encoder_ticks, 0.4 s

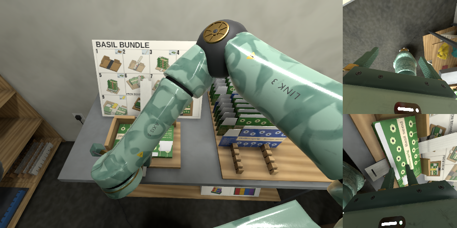R joints 102 -8 -123 111 -155 106 26, 389 11 71, 58 -19 -79, 74 -29 61, 30. L joints 67 8 78 95 60 141 70, 309 587 101, -6 -5 -100, 67 -74 0, 110. Torso joints 353. Base. Head -15 50. Camera 134 -18 536, 62 -17 -77, -26 -97 0
3203,1953,651,3316,279,3249,2339,30,2806,2144,2938,3133,2733,3655,2840,110,353,0,0,2048,1877,2617

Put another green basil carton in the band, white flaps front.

3235,2201,816,3402,439,3229,2454,30,2806,2143,2938,3133,2733,3655,2839,110,354,0,0,2048,1879,2617
